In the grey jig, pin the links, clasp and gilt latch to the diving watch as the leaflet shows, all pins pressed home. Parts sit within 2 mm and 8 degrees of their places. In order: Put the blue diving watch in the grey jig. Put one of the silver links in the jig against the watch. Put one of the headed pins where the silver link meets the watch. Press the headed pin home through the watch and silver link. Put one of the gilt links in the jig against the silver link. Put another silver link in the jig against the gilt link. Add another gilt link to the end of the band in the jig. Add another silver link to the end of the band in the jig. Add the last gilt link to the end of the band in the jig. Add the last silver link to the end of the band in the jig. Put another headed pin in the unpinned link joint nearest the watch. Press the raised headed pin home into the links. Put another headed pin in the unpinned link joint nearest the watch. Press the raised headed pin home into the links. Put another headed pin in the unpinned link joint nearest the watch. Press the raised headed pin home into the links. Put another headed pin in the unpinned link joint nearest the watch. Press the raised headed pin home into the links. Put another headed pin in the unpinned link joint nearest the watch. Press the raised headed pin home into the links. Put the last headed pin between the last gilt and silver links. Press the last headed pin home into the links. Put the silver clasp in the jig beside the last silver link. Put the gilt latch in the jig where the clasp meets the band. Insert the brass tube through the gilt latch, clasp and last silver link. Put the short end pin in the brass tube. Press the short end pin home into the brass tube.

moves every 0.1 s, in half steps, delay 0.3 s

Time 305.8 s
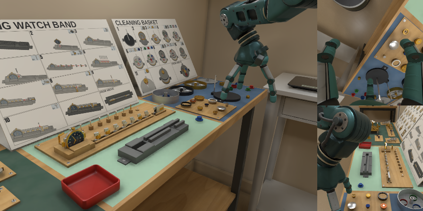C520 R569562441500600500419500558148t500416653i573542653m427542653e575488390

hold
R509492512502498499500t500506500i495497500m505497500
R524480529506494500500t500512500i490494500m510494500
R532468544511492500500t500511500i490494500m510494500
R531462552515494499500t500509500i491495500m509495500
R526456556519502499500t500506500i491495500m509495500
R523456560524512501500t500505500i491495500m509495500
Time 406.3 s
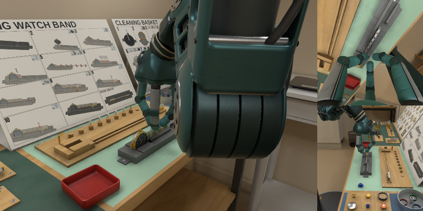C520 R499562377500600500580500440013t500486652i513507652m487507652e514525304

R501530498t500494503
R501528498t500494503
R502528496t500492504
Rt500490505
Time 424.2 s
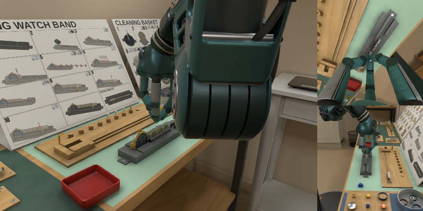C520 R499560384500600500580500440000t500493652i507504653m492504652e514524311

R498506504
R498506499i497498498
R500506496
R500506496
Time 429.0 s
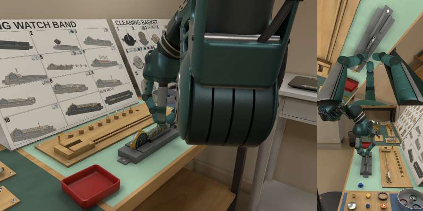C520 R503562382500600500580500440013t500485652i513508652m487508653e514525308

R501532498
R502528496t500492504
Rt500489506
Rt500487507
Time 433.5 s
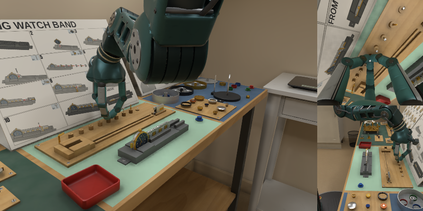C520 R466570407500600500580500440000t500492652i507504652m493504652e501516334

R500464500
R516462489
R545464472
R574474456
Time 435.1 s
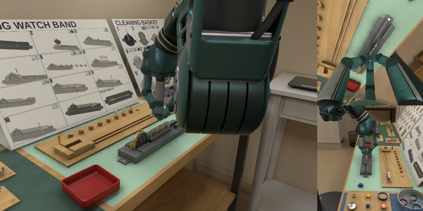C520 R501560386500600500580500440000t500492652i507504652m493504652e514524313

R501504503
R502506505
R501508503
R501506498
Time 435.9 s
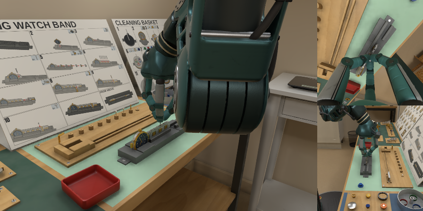C520 R501562387500600500580500440000t500492652i507504652m493504652e514524313

R499502502
hold
R500500500
hold
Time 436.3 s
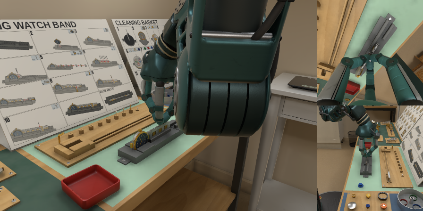C520 R501563386500600500580500440000t500492652i507504652m493504652e514524313

hold
R500506500
R500510500
hold
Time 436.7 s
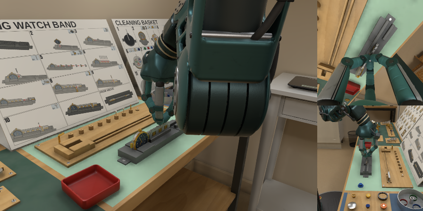C520 R501563386500600500580500440000t500492652i507504652m493504652e514524313

R501502498
hold
R500502500
hold
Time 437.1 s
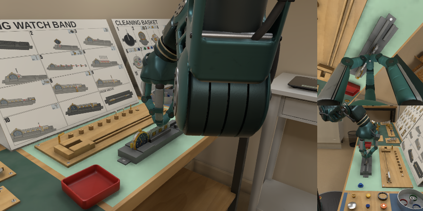C520 R501564386500600500580500440000t500492652i507504652m493504652e514524312

Rt500501500i499500500m501500500
Rt500499500i501500500m499500500
Rt500498500i501501500m499501500
Rt500497500i502501500m498501500
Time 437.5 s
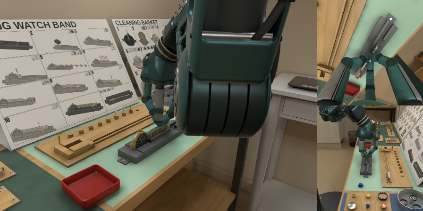C520 R501564386500600500580500440000t500492652i507504652m493504652e514524312

Rt500497500i503502500m497502500
Rt500496500i505503500m495503500
Rm494503500
Rt500497500m494503501
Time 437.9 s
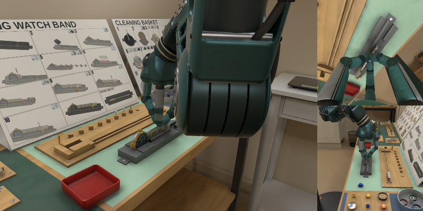C520 R501564386500600500580500440003t500489652i508505652m492505652e514524312

Ri502501501m495503502
R500498500i502501501m496502502
R500486500
R503476499i501500500m499500500
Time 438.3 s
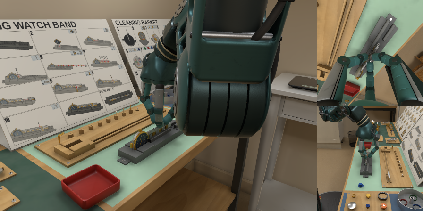C520 R501564386500600500580500440012t500485652i512507652m487507651e514524312

R506474496m502499500
R510480491
R514490489m502499500
R514500489
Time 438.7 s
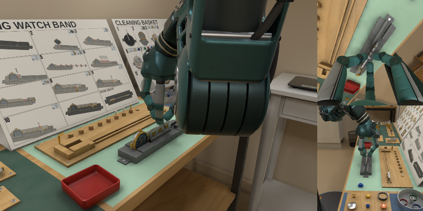C520 R502560386500600500580500440015t500485652i513508653m485509653e514524313

R510504493
R503506497
R500508500
R499510502
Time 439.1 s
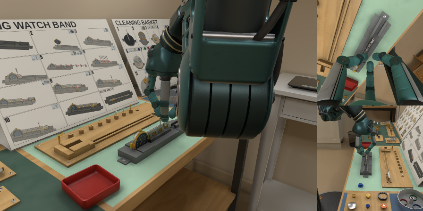C520 R504559384500600500580500440014t500485652i513508652m487508653e515524311

hold
Rt500499501
R499504497t500498502
hold
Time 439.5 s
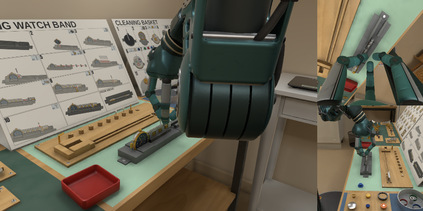C520 R504560384500600500580500440013t500486651i513508652m487508653e515524311

Rt500497502
R500508500
R500514500t500496502
R500518500
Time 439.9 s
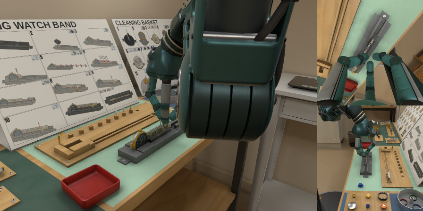C520 R504560384500600500580500440013t500487652i513508652m487508653e515524311

R501520498
R501524498
R501528498t500495502
R501528498
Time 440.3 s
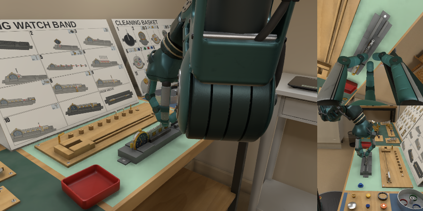C520 R504562384500600501580501440013t500487652i513508652m487508653e515524310

R498526499t500493503
R501528498t500491504
R502526496t500488506
Rt500486507
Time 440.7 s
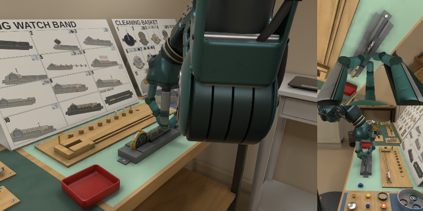C520 R504565384499600501580501440011t500490650i513508652m487508653e515524310

Rt500485508
Rt500483508
R502514496t500482509
R502492496t500481509
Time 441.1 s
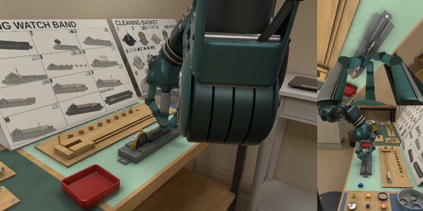C520 R504565384499600502580502440010t500491648i513508652m487508653e515524310

R502482510496490498500t500477508i503502500m497502500
R505488537498466499500t500482504
R511502551498448499500t500503497
R510518546500442500500t500511495
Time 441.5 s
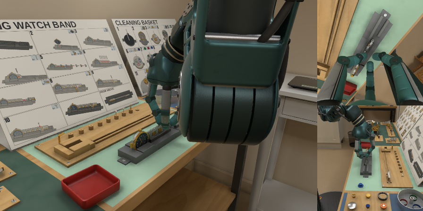C520 R505563384500600501581501441019t500478656i513508652m487508653e515524310

R508526532500452500500t500512496
R502524514500476500500t500506498
R498516499500494500500
R493508490
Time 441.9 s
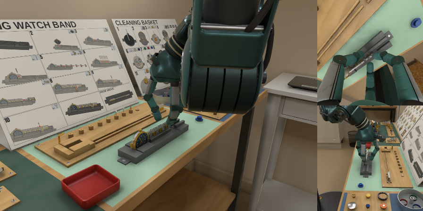C520 R506566394500600500597500477023t500478653i516509652m484509653e517521325

R490502487
R493502490
R496502494
hold
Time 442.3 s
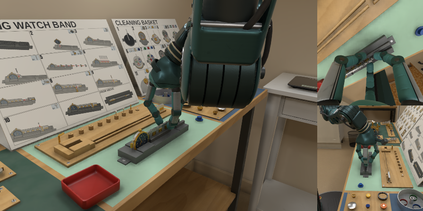C520 R506568393500600500598500480021t500481653i516509652m484509653e517521325

hold
Rm499501500
hold
R500496500
R500488500
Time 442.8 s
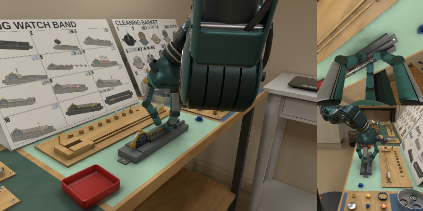C520 R505568392500600500598500480021t500481653i517510653m484509653e516521324

R500474500
R500462500
R484460511500504500500t500502500i498499500m502499500
R452472529500514500500t500503499i497498499m503498499
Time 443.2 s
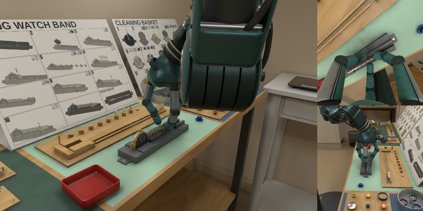C520 R505565392500600500598500480022t500481653i517510653m483510653e516521324

R424486548500522500500t500502500i499499500m502499500
R410496556500530500500t500502499i498499499m502499499
R406500559500534500500t500502499i498499499m502499499
R404504558502536501500t500501500i499500500m501500500
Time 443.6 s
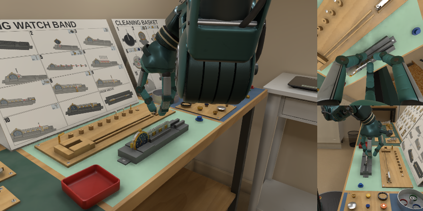C520 R496559397500600500596500471017t500483652i515509652m485509652e514519329

R414510552502532501500t500501500i498499500m502499500
R429516541502528501500
R452518529502522501500t500500501i500500501m500500501
R478516514t500501499i499499499m502499499
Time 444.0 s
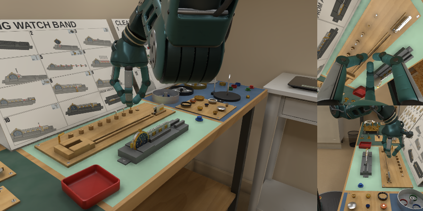C520 R477560409500600499586499448015t500485652i514508652m487508652e505515337

Rt500500501i500500501m499500500
hold
Rt500500501
hold
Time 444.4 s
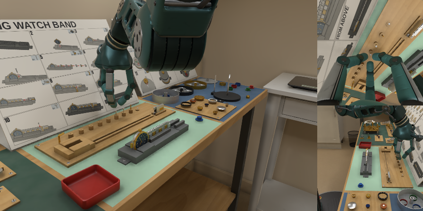C520 R470563413500600499580499440012t500485652i512507652m488507652e502513340

R500502500
R500510500
R500530500
R501538498
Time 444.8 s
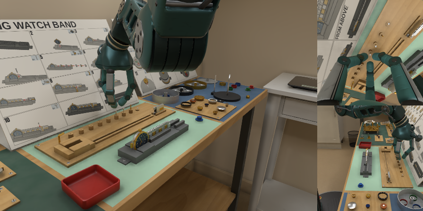C520 R470563413500600500580500440013t500485653i513507653m487508652e502513340

R501528498
R500514500
hold
hold
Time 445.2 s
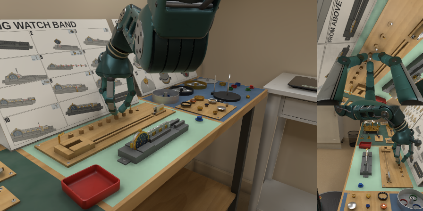C520 R471569413500600499580500440013t500485653i513507653m487508652e502513339

R500500500t500503500i497498500m501499501
Rt500506500i495497500m503498501
Ri494497499m504498500
Rt500506499i494497499m505497499
Rt500506500i495497500m505497500
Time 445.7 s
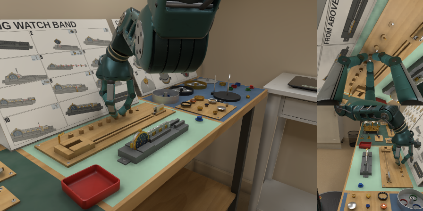C520 R470570413500600500580500440013t500486653i512507653m487508652e502513339

hold
Rt500501499i497499498m502499499
Rt500502498i496498497m503498497
hold
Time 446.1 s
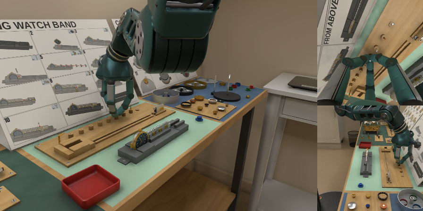C520 R471570413500600500580500440000t500493653i507504654m491505653e502513339

Ri497498498
R498490499
R498480499
R500470500
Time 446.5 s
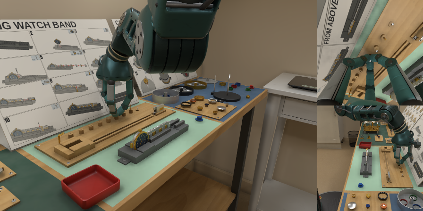C520 R471570413500600500580500440000t500493653i506504653m492505652e502513339

R503462497
R526462481
R553468460
R575478444
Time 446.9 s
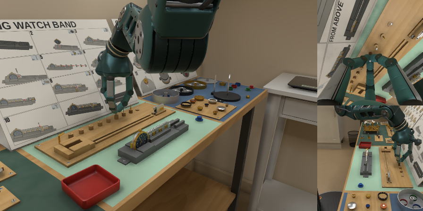C520 R470565413500600500580500440000t500493653i506504653m492505652e502513339

R587486436
R591494433
R589498432
R576502442
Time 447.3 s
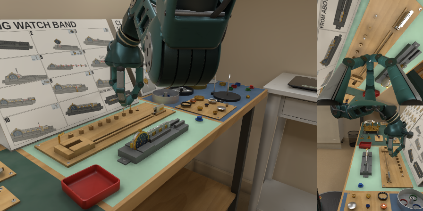C520 R482559404500600500580500440000t500493653i506504653m492505652e509519329

R562506453
R536508472
R515508491
hold
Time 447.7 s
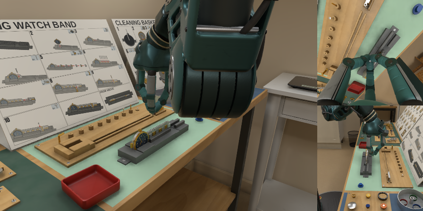C520 R498559392499600500580501440000t500493653i506504653m492505652e514522319

R499502502
hold
hold
R501504503
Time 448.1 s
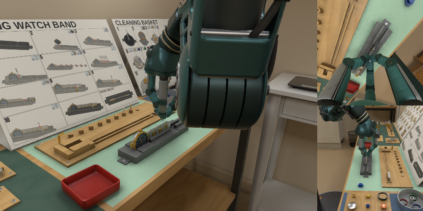C520 R503560389500600500580500440000t500493653i506504653m492505652e515523316

R501506507
R502506505
R500506500
R500508496
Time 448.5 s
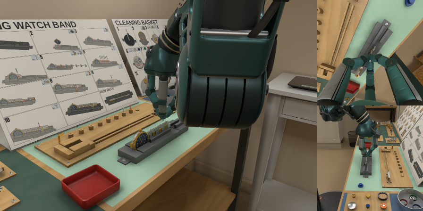C520 R503560389500600500580500440000t500493653i506504653m492505652e515523316

R501506494
R500506496
hold
R500504500
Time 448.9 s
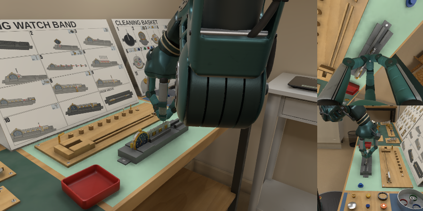C520 R503562389500600500580500440000t500493653i506504653m492505652e515523316

hold
R500500500
hold
Rt500503498m502499499
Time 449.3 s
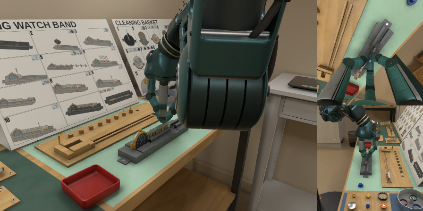C520 R503563389500600500580500440000t500493653i506504653m492505652e515523315

hold
R500502500
R500508500
R500510500
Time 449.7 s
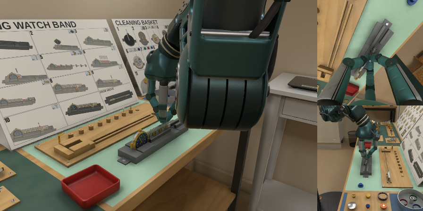C520 R503563389500600500580500440000t500493653i506504653m492505652e515523315

hold
hold
hold
Rt500501499i499499499m501499499
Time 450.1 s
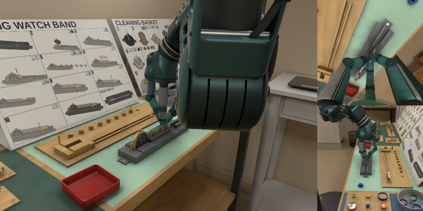C520 R503564389500600500580500440000t500494652i506503652m491505652e515523315

Rt500499500i499500500m501500500
Ri501501500m499500500
Rt500498500i502501500m498501500
Rt500498500i503501500m497501500
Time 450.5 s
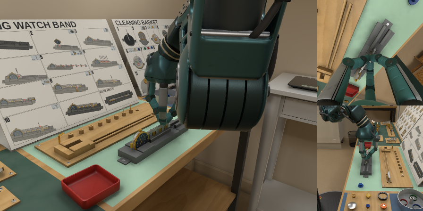C520 R503564389500600500580500440000t500494652i506503652m491505652e515523315

Rt500497500i503502500m497502500
Rt500494500i507504500m494504500
Ri507504500m493504501
Rm493504501
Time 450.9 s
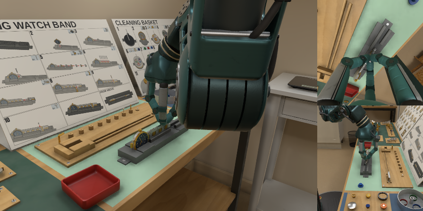C520 R503564389500600500580500440002t500491652i507504652m490506652e515523315

Ri501501500
R500492500m496502501
R500478500m502499500
R503470499m504498500
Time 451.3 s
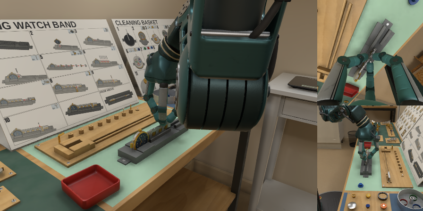C520 R503564389500600500580500440015t500486652i514508652m485508652e515523315

R508474492
R513484490
R515496487
R511504490
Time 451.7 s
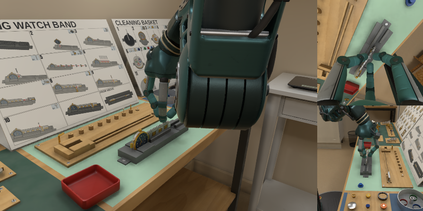C520 R503560389500600500580500440016t500485652i514508652m484509652e515523316

R507506494
R503508499
R500510500m501500500
R500510500
